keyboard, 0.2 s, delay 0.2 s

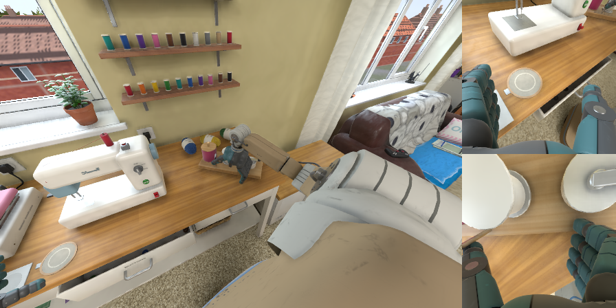R 10 636 588, -11 99 13, 92 15 -35, 156, tips 0 -114 170, 43 69 182, 14 69 182, -14 69 182, -43 69 182. L -654 591 95, 24 56 79, 97 -16 -18, 156, tips 0 97 180, 43 -93 183, 14 -93 183, -14 -93 183, -43 -93 183. Camera 700, 0 66 75, 100 0 0

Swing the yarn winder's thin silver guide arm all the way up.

R> e1 x16 thumb 0 -4 -4 index 0 -2 0 middle 0 -2 0 ring 0 -2 0 little 0 -2 0
